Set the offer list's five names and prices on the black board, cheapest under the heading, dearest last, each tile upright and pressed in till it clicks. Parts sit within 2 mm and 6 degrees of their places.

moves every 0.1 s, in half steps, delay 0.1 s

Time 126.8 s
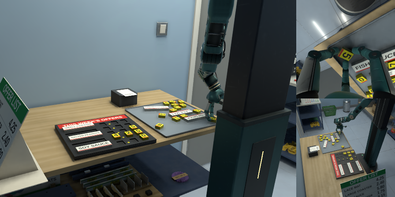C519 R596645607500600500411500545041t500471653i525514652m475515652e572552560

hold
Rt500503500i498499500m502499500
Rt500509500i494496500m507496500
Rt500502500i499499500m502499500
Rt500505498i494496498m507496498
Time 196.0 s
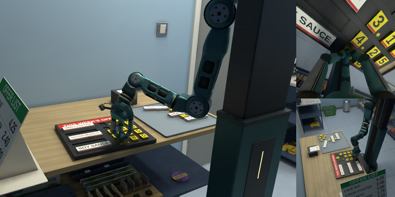C519 R482639528499600500576500565000t500493652i506503652m495503652e555595517

R522484515
R547482529t500516491
R562492534
R561504532
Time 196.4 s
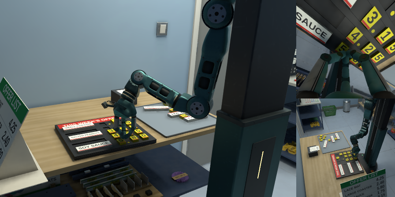C519 R488637532500600500576500565000t500493652i506503652m494503652e561596516

R535514520
R508518507
R497522501
R500522500500500500500t500510494i487492491m514492491
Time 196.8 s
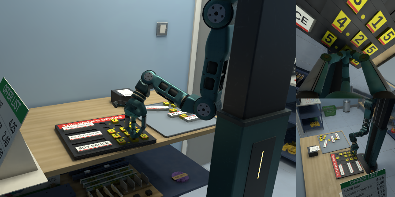C519 R495639535500600500576500565000t500493652i506503652m494503652e564596514

R500508500t500515492i481489487m520488487
R503492503499502497500t500516491i479488486m521488486
R517484511499510497500m521488485
R534482522500518500500i479488485
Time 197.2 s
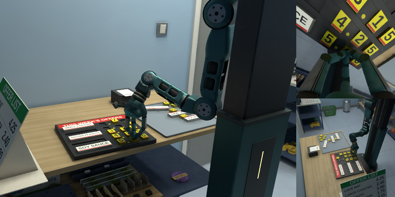C519 R495638536500600500577500564000t500493652i506503652m494503653e564596514

R550494526500522500500
R548502525500522500500
R528504515502514501500
hold
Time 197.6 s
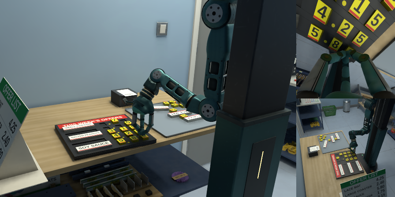C519 R505637541499600499586501551000t500493652i506503653m494503653e570596509

R497502501
Rt500510494i487492491m514492491
Rt500503498i495497497m506497497
R502506501t500502498i496498497m505497497
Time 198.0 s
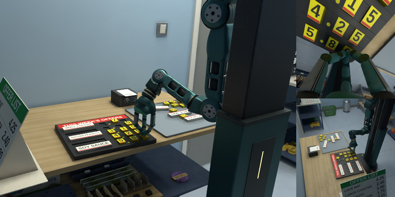C519 R505638541499600500586500551000t500493652i506503653m494503653e570596509

R500516500m505497497
R500524500m505497497
R500522500
R500508500
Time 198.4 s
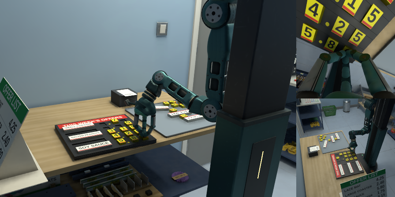C519 R505639541499600500586501551000t500492652i507504652m494504652e570596509

R496492505499502497500t500509496i489493494m512493494
R487484523499510497500t500515492i481489487m519489487
R477482543500518500500t500517491i479488486m521488485
R472494549500522500500
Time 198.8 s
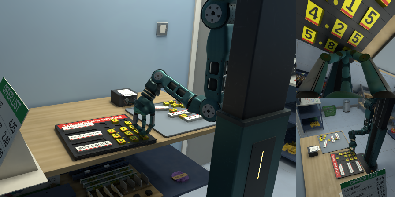C519 R503637544500600500589500546000t500493652i506503652m494503652e567596512

R473504548500522500500i480488486m521488485
R482512530500514500500
R494516510t500516491m522488485
R499522502t500513492i483490488m518490487
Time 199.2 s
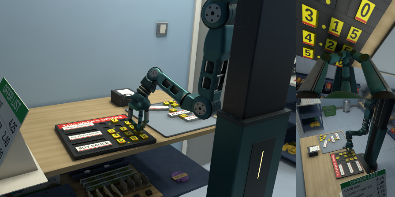C519 R499639553500600499594500535000t500493652i506503652m494503652e563596515

R503522499t500506496i491495494m510494494
R500508500t500511494i485492490m515491490
R499492504t500516491i480488486m521488486
R487484523
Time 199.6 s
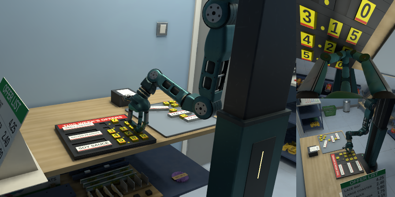C519 R499639553500600500594500535000t500493652i506503652m494503652e562596516

R476482540m521488485
R472492549t500516491m521488485
R475504548
R482512531
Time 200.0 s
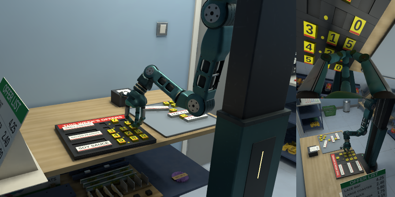C519 R494637561500600500594500535000t500493652i506503652m494503653e555595523

R492516510
R500520500t500513492i483490488m518490487
R503522499t500506496i491495494m510494494
R501508498t500505498i493496496m508496496
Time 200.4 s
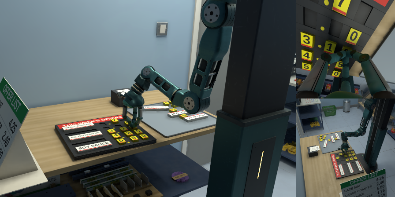C519 R492639564500600500594500535000t500493652i506503652m494503652e554595524

R499492502t500511494i485492491m515491491
R488484521t500517490i479488485m521488485
R475482542t500517490m522487484
R472492549
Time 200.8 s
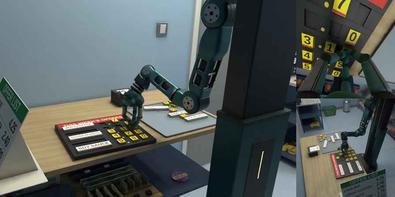C519 R490638567500600500594500535000t500493652i506503652m494503652e551594528

R475504548t500516491
R484512530
R494516510
R500522500
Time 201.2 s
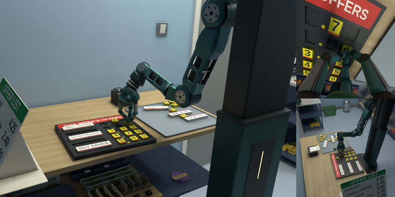C519 R486639575500600499594500535000t500493652i506503652m494503652e547592534

R501522498t500510495i487492492m514492491
R501508498t500515492i481489487m520489487
R496492500t500516491i479488486m521488485
R466484511i479488485
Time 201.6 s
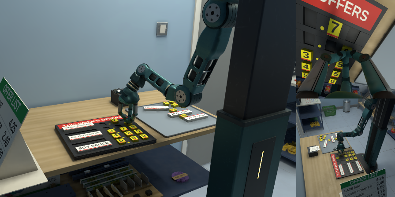C519 R486639575500600500594500535000t500493652i506503652m494503653e546592534

R437482519
R426492521
R428504521
R454512514
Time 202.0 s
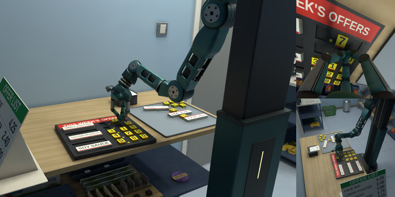C519 R473637579500600500594500535000t500493652i506503652m494503653e535586541

R485516505
R500522500t500513492i483490488m518489487
R504522500t500507496i491495494m510494494
R502508501t500505498i493496496m508495496
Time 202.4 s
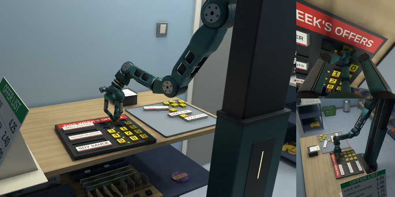C519 R469639581500600500594500535000t500493652i506503652m494503652e534585542

R498492499t500511494i485492490m515491490
R481478493498502499500t500517490i479488485m521488485
R461470483500504500500m522487484
R437472467500506500500
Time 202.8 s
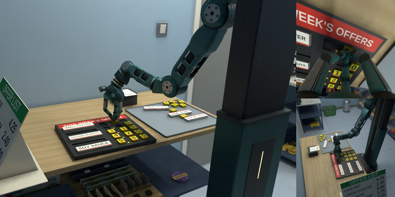C519 R466637580500600499594500534000t500493652i506503652m494503653e531584542

R417478455500510500500
R405488451500512500500
R402498448500512500500
R407510445499512502500
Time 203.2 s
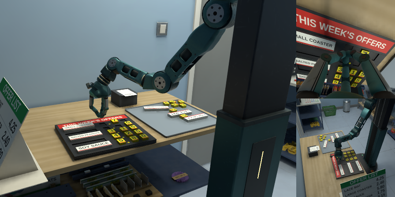C519 R448633571501600499596499527000t500493652i506503652m494503653e519577541

R416516446501512503500t500510495i487492492m514492491
R437518457501510503500t500503498i495497497m506497497
R460516470501508503500t500502499i496498498m505497498
R482512487t500503498m505497497
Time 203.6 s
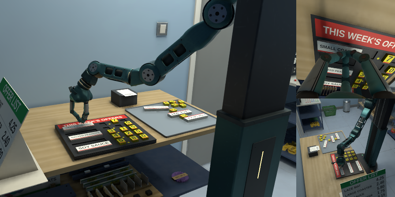C519 R432636561500600500598500519000t500492652i507504653m494504653e508570538

R495504496m505497497
hold
hold
R502508501
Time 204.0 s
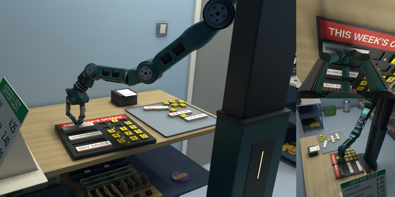C519 R430637559500600500598500518000t500492652i507504653m493504653e508570537

R500518500
R499530502
R499538502i496498497
R502544501
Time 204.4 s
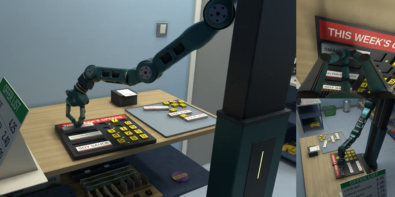C519 R430639559499600500598501518000t500492652i507504652m493504652e506568538

R502540501t500506497i493496496m508495496
R500516500t500512494i485491491m516491491
R503490497500498496500t500516491i479488486m521488486
R514482480499494497500t500516491m521488486
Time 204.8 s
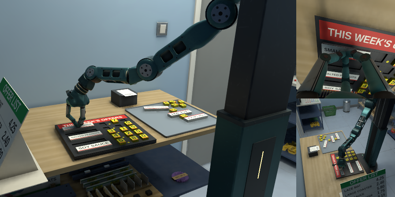C519 R430639559499600500598501518000t500493652i506504652m494503652e508570537

R528480455500490500500
R546488430502486501500t500516491m521488485
R552494415500482500500
R545504421500482500500
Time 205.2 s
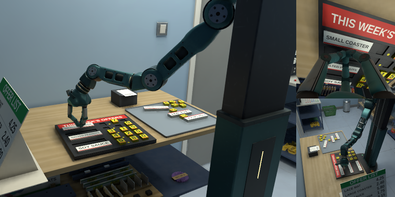C519 R437636548499600500597500526000t500493652i506503652m494503652e518580529

R533512436498486499500
R518516464499492497500
R507518488t500510495i487492492m514492492
R502528501t500503499i495497498m506497498
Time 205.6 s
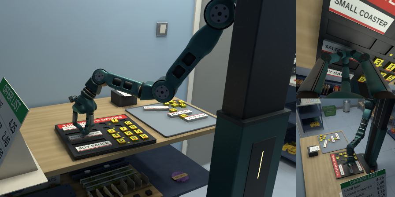C519 R443639537500600500594500535000t500493652i506503652m494503652e523584525

R502538501t500502499i496498498m504497498
R502542501t500508495i489494493m512493493
Rt500514492i482490488m519489488
R501514503t500516491i480488486m521488486
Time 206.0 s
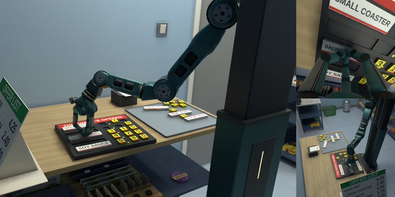C519 R443640537498600500594502535000t500493652i506504652m494503652e522584525

R503490499
R512482479t500516491i479488486m521488486
R528480455
R544486431
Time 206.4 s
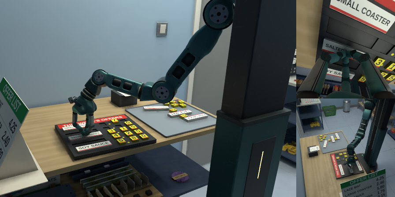C519 R444638533500600500594500535000t500493652i506503652m494503652e526586523

R551496417
R545506421500500500500
R533510437
R518514464
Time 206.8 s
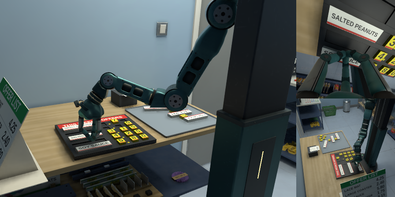C519 R454637517500600500594500535000t500493652i506503652m494503653e536591516

R507518488t500510495i487492492m514492491
R503530499t500503498i495497497m506497497
R502542501t500503499i496498498m504497498
R502544501t500506497i493496496m508496496
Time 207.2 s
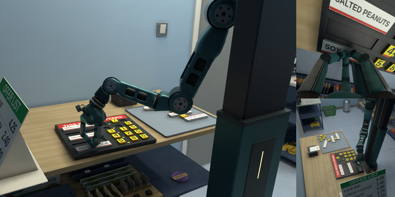C519 R455639514498600500594501535000t500492652i506503652m494503652e537591515

Rt500512494i485492491m515491491
Rt500516491i480488486m521488486
hold
R501538503
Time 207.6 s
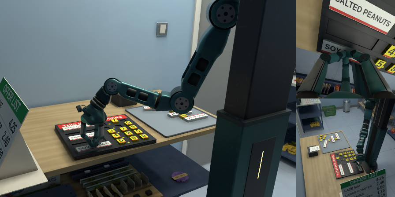C519 R455640514498600500594502535000t500493651i506503651m494503651e537591515

R501518503t500506495i490494492m511494492
R502498501t500487500i509505499m491505499
R502486501t500474501i522513501m478513501
R501478503t500475502i523513502m477513502
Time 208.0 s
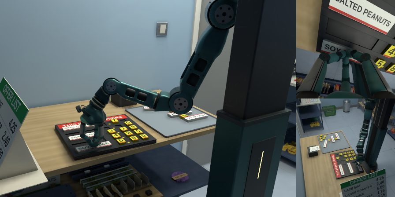C519 R455639514500600500594500535006t500487651i509505650m491505650e537592515

R507476515
R510478530
R514482553499502497500
R521484572
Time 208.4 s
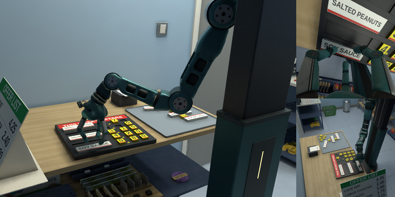C519 R457634518500600500594500535051t500466653i529517652m471517653e537591517

R529480592499504497500
R538474609499504497500
R543470622499504497500
R546468627500506496500
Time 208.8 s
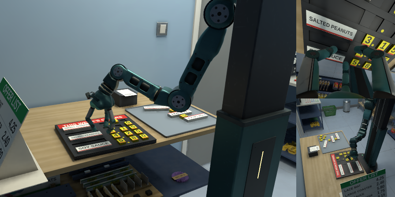C519 R464629539502600498595499532052t500466653i530517652m471517653e539591525

R544468626
R546468625501504498500
R548468626501504498500
R551468624501504498500
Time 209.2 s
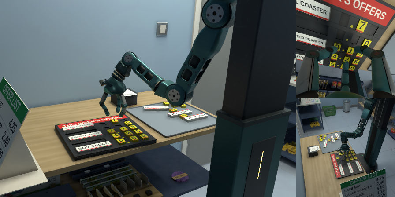C519 R475622567503600498596498528052t500466653i530517652m471517653e538588537

R553466623500504500500
R553464623500504500500
R553464623500506500500
R554464621
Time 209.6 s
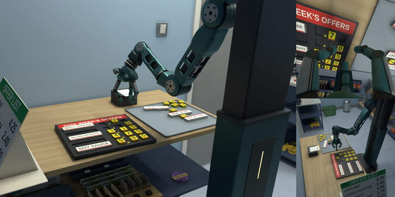C519 R487615594503600497597498526052t500466653i530517652m471517653e538582553

R557462618502504501500
R558462617504504501500
R555464607504504501500
R552466595502504501500
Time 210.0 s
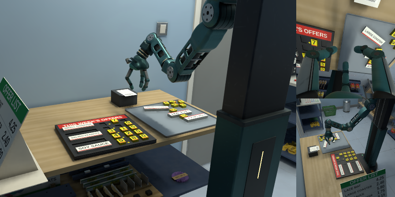C519 R500607619501600498597499522052t500466653i530517652m471517653e542571570

R541472578501504503500
R532478562503504503500
R525484542
R515488527
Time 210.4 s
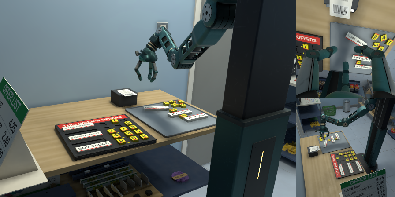C519 R509601635500600499598501520052t500466653i530517652m471517653e545562579

R506494513
hold
hold
R501500498
hold
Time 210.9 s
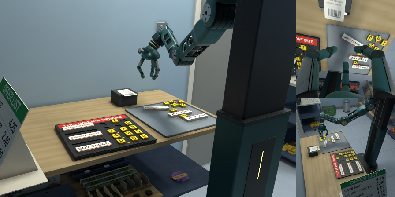C519 R510600638500600500598500520052t500466653i530517652m471517653e546560580

R500504500
R500512500e501514498
R500524500e501528498
R500536500e500540500
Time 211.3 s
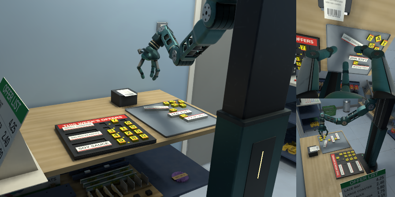C519 R510602637500600500598500520052t500466653i530517652m471517653e546563580

R500546500e501546498
R500554500e501548496
R500552500e501546498
R500548500e501546498
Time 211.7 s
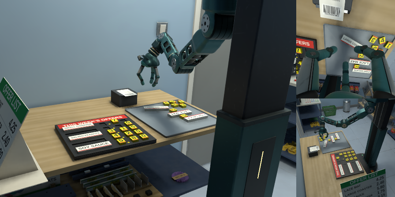C519 R510612638500600500598500519052t500466653i530517652m471517653e546573580

R500544500e501546498
R500546500e501546498
R500544500e501544498
R500542500e500542500
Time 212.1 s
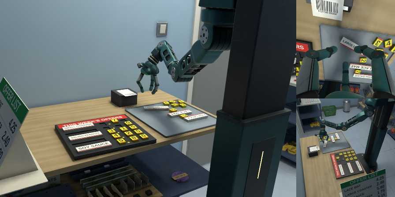C519 R510623637500600500598500519052t500466653i530517652m471517653e546583580

R500540500e500544500
R500544500e501546498
R500544500e501546498
R500544500e501546498
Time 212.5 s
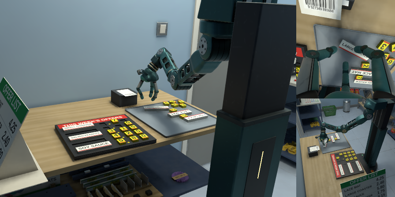C519 R510632638500600500598500520052t500466653i530517652m471517653e546593580

R500538500e500544500
R500530500e499540502
R498516499
hold
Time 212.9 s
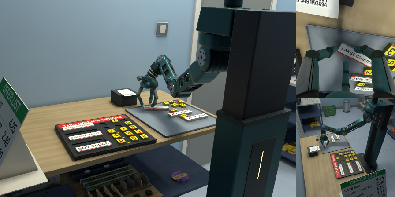C519 R510640637500600499598500520052t500466653i530517652m471517653e546600580

R500500500
hold
hold
hold
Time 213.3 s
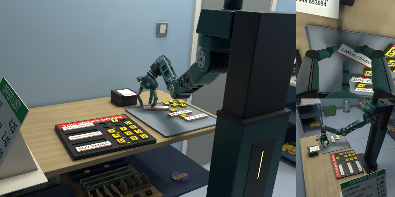C519 R510640637500600500598500520052t500466653i530517652m471517653e546600580

R500514500502502501500
R500526500503502499500
R500524500
R499516502
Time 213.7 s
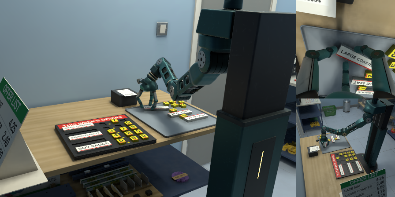C519 R510644638500600501598500519052t500466653i530517652m471517653e546602579

hold
hold
hold
Rt500506500i495497500m505497500
Rt500511500i490494500m509495500
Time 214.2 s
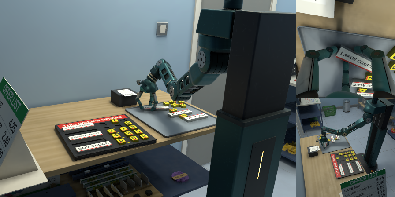C519 R510645638500600501598500519050t500467653i529517652m471516653e546602579

Rt500504499i495497499m506497499
Rt500509497i488493495m513493495
Rt500514493i481489490m520489490
Rt500516494i480489491m520488490
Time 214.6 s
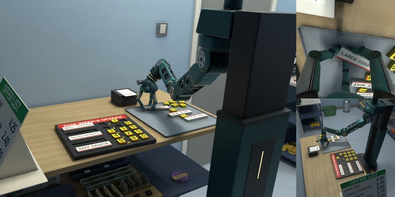C519 R510645638500600501598500519037t500474651i524514652m476514652e546602579

R500498500t500514494i481489491
R500492500
R500482500
R500474500t500513495
R493470495
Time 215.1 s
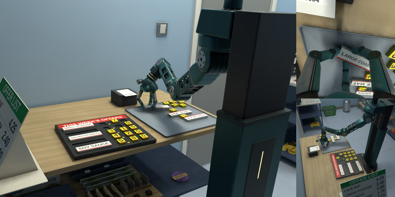C519 R510642638500600501598500519037t500474651i524514652m476514652e546601579

R483470487500498500500
R471472476498496499500
R455476461497494501500
R439480447499492502500
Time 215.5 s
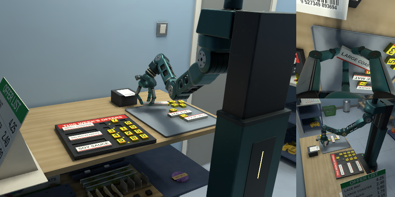C519 R506636634500600500598500521037t500474651i524514652m476514652e542601578

R425482433500492500500
R416482423499490497500
R413486415498490499500
R410488412500490500500
